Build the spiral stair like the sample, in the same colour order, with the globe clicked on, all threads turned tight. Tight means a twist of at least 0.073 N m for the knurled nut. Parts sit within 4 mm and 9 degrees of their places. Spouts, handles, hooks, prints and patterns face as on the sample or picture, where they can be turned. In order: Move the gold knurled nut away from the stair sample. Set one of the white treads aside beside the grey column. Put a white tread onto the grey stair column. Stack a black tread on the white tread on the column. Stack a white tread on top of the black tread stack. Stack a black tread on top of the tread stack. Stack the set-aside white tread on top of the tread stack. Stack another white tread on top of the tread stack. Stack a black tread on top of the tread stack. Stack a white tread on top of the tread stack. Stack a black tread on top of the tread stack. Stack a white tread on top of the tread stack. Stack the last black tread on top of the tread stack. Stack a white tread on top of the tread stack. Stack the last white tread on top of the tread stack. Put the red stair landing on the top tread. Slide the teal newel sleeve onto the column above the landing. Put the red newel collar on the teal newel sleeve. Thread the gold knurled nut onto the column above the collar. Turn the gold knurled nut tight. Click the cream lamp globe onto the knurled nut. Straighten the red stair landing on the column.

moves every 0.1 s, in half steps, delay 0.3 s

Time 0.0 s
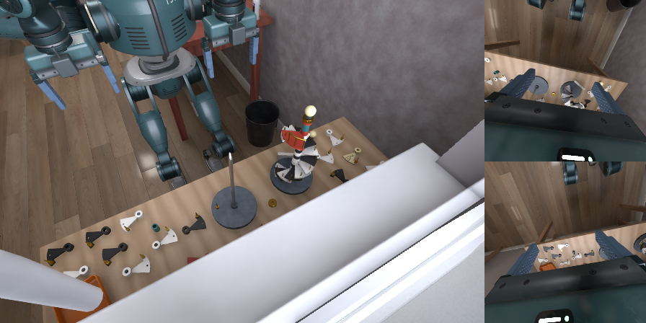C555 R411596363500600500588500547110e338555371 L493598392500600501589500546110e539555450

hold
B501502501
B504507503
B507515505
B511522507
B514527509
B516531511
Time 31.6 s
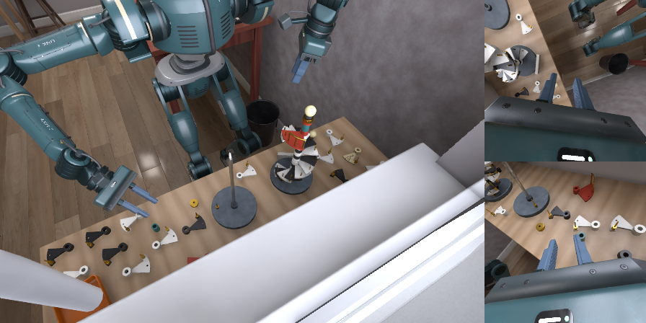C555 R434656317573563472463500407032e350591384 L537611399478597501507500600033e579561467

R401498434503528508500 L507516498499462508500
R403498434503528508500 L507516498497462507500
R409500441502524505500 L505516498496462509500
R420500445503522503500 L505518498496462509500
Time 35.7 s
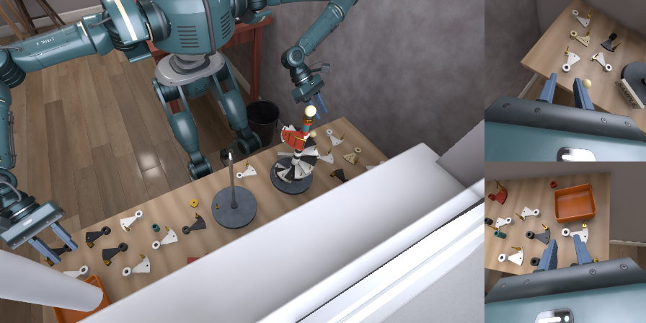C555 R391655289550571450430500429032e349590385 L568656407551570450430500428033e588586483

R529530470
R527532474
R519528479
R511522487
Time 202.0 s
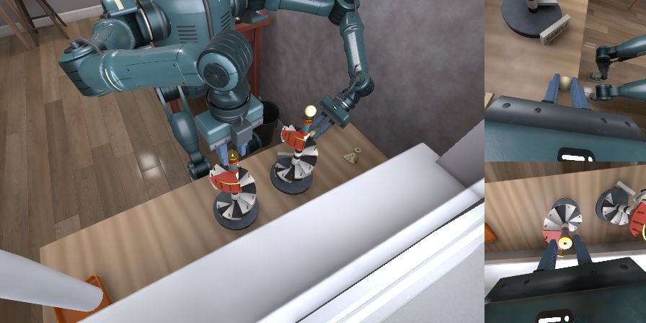C555 R494604325500600500576500565032e429571354 L559665393438571467453500588022e587601482

R500500500500500500468
hold
hold
hold
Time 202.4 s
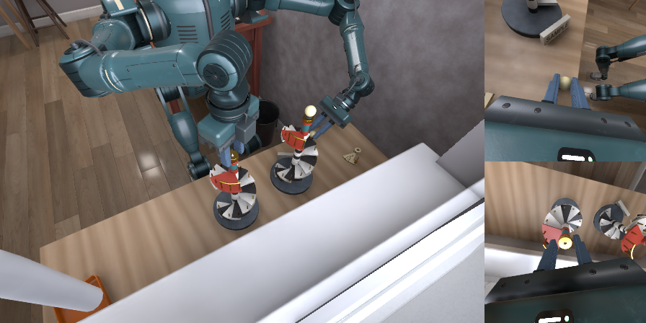C555 R494604325500600500561500579032e429571354 L559665393438571467453500588022e587601482

R500500500500508500500
R500502500500544500500
R500502500500584500500
R500502500500604500500e497492503
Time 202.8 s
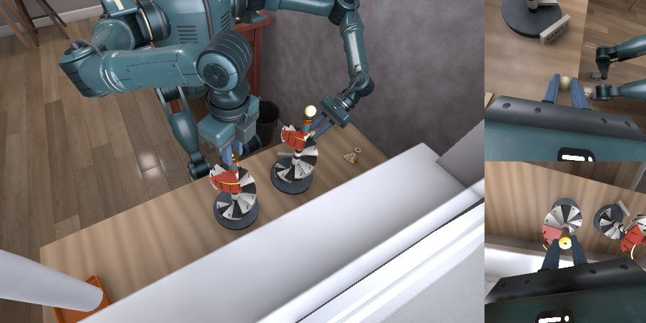C555 R494604325500600500562500579022e429571354 L559665393438571467453500588022e587601482

R500502500500608500500 Le501494498
R500502500501610498500
R500504500501610498500
R500504500500608500500
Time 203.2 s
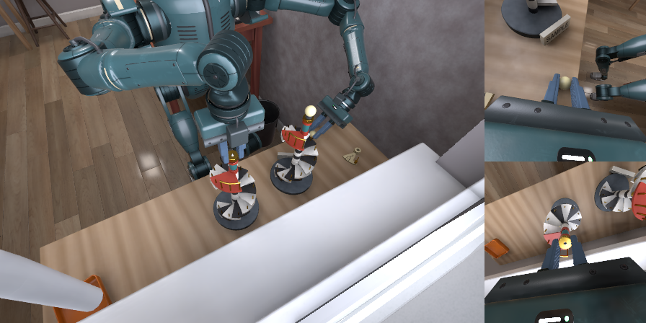C555 R494604325500600500596500529022e428570354 L559665393438571467453500588022e587601482

R500504500500610500500
R500504500501608498500
R500504500501608498500
R500504500501608498500
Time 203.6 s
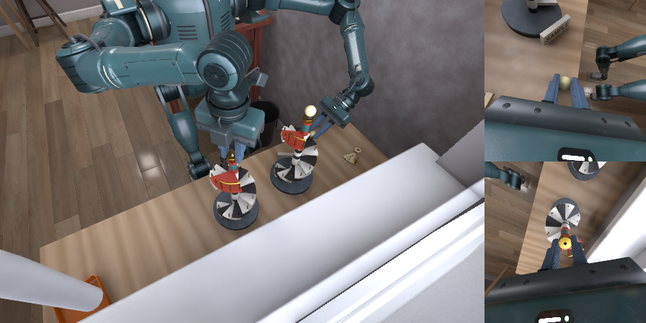C555 R494604325500600500587500451022e428569354 L559665393438571467453500588022e587600482

R500504500500608500500
R500504500500610500500
R500504500501610498500
R501504498501608498500
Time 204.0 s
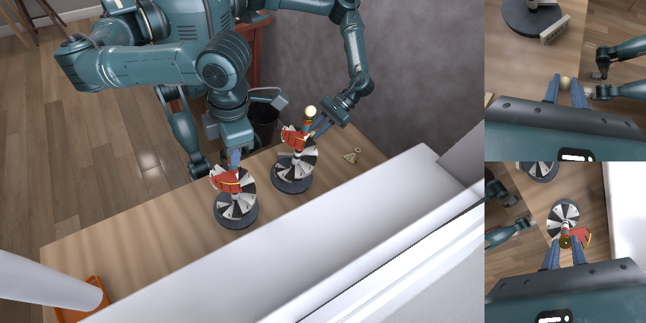C555 R494604325500600500526500403022e428569354 L559665393438571467453500588022e587600482

R501504498501610498500
R501504498501610498500
R501504498503610499500
R501504498503608499500e499490504
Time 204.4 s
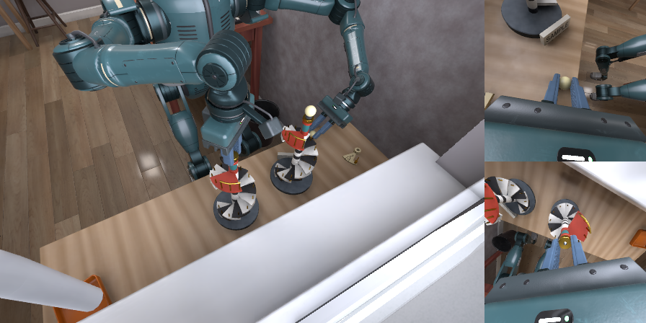C555 R494604325500600500448500414022e427568354 L559665393438571467453500588022e587600482

R501504498501608498500
R501504498501608498500
R501504498501610498500
R501504498501608498500
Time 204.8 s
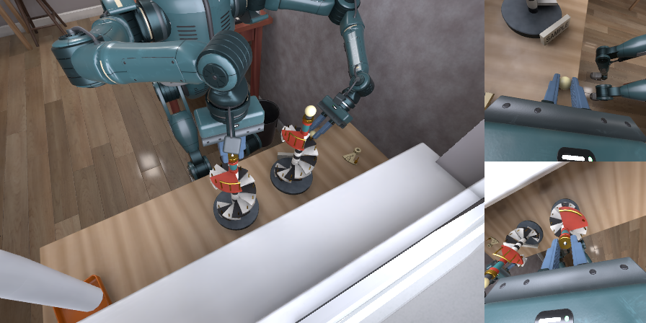C555 R494604325500600500403500478022e428567355 L559665393438571467453500588022e587600482

R501504498501610498500
R501504498501610498500
R501504498500608500500
R499504497500608500500
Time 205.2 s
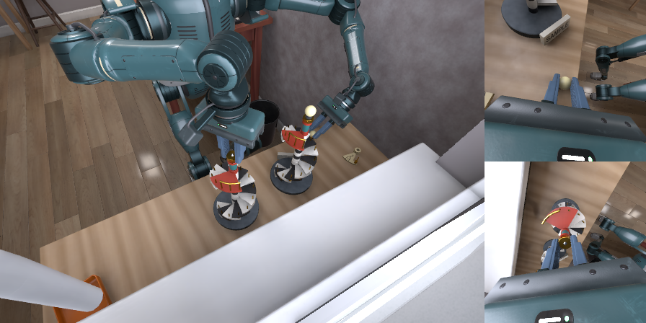C555 R494604325500600500416500555022e427565355 L559665393438571467453500588022e587600482

R499504497500602500500
R498504499500566500500
hold
R498504499500504500500
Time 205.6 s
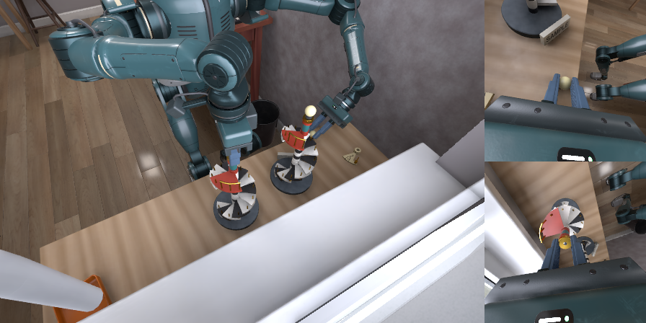C555 R494604325500600500480500598022e427564356 L559665393438571467453500588022e587600482

hold
R499504497500500500510
hold
hold
hold
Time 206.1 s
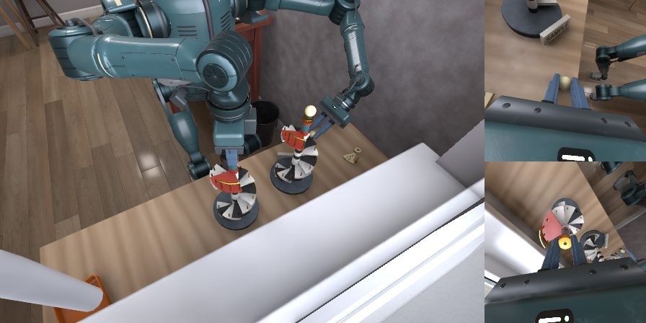C555 R494604325500600500500500600022e427563356 L559665393438571467453500588022e587600482

R501500503500492500500
R502498501500454500500
R500498500500414500500
R500498500500396500500
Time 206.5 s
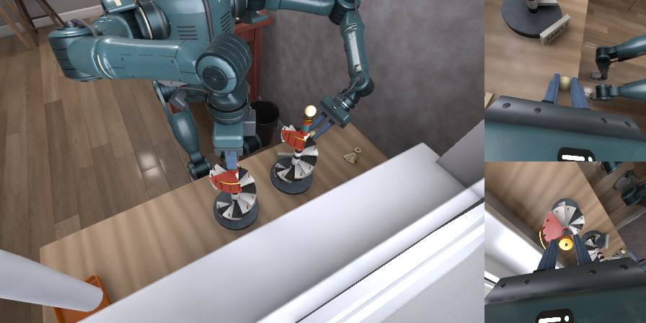C555 R494604325500600500500500600032e427564356 L559665393438571467453500588022e587600482

R500500500500392500500
R500500500498390499500
R500500500498390499500
R500500500499392502500
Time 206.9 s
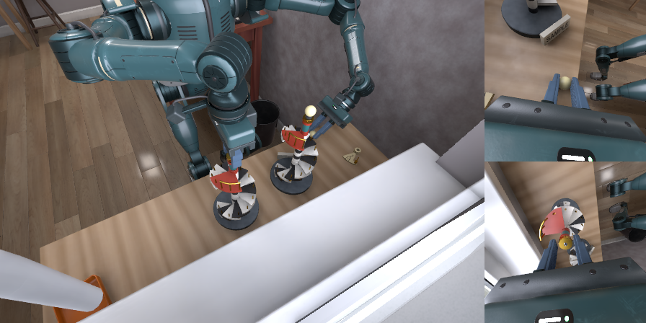C555 R494604325500600500451500587032e427565355 L559665393438571467453500588022e587600482

R500500500499392502500
R500500500500390500500
R500500500500390500500e500500500
R500500500498392499500
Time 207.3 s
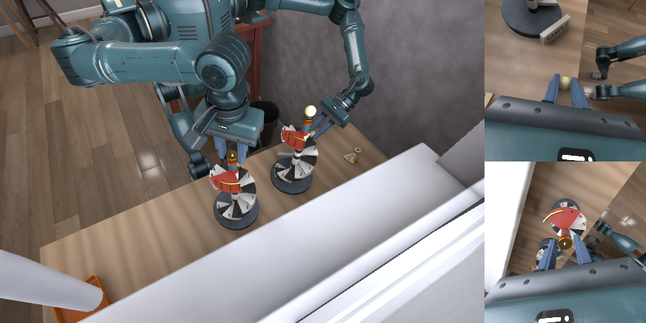C555 R494604325500600500403500525032e427566355 L559665393438571467453500588022e587600482

R500500500498392499500
R500502500499390502500
R500500500499392502500
R502500501500392500500
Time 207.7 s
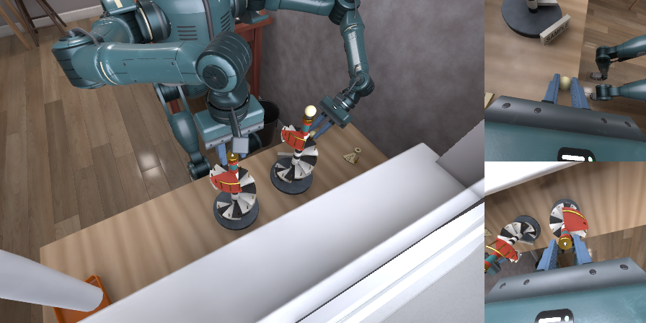C555 R494604325500600500415500448032e427567355 L559665393438571467453500588022e587600482

R500500500500392500500
R500500500500390500500
R500500500500390500500
R500500500500390500500
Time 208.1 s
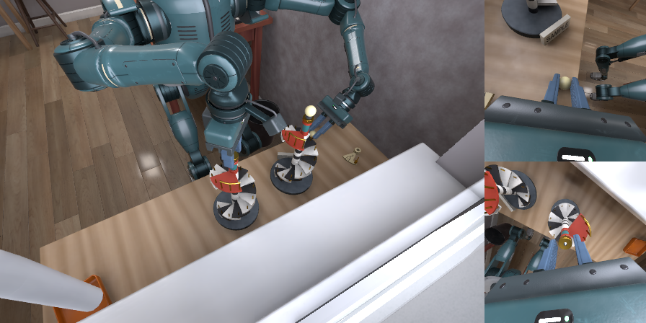C555 R494604325500600500478500402032e428568354 L559665393438571467453500588022e587600482

R500500500497392501500
R500500500497392501500
R500500500500392500500
R500500500500392500500
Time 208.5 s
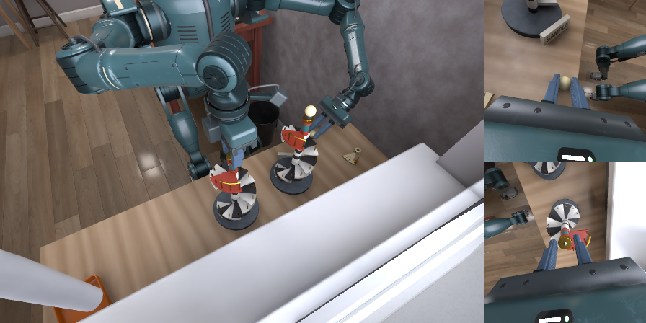C555 R494604325500600501556500417032e428570354 L559665393438571467453500588022e587600482

R500500500499390502500
R500500500499390502500
R500500500500392500500e497496501
R500500500500392500500
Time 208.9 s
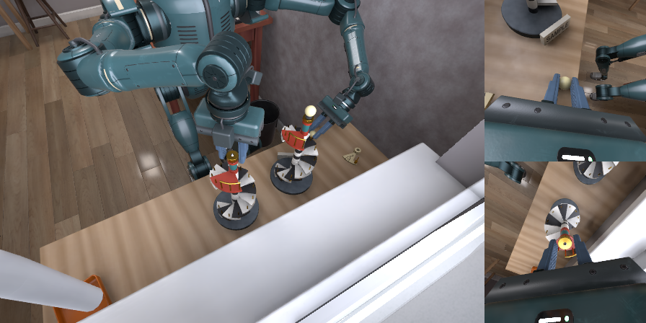C555 R494604325500600500598500482032e428571354 L559665393438571467453500588022e587600482

R500500500499398502500
R500500500499436502500
R500500500500476500500
hold
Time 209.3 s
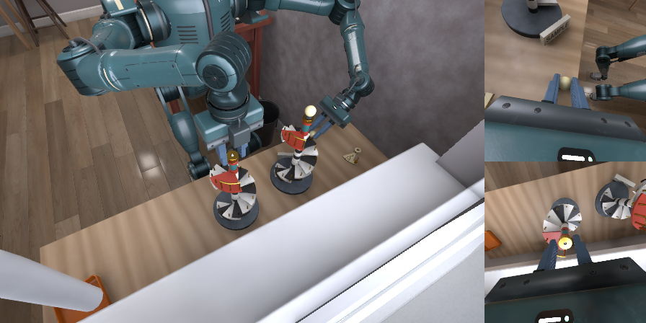C555 R494604325500600500581500558032e428570354 L559665393438571467453500588022e587600482

R500500500500500500468
hold
hold
hold
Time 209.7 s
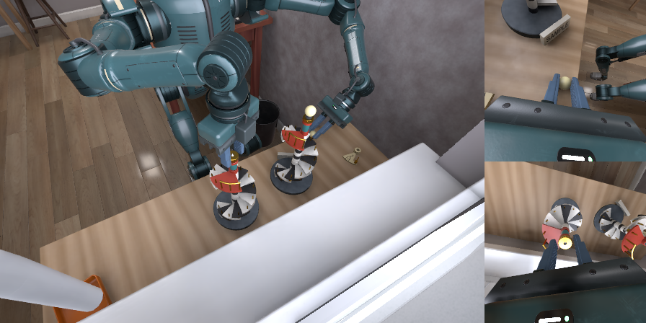C555 R494604325500600500561500579032e428571354 L559665393438571467453500588022e587600482

R500500500500508500500
R500500500500544500500
R500502500500584500500
R500502500500604500500
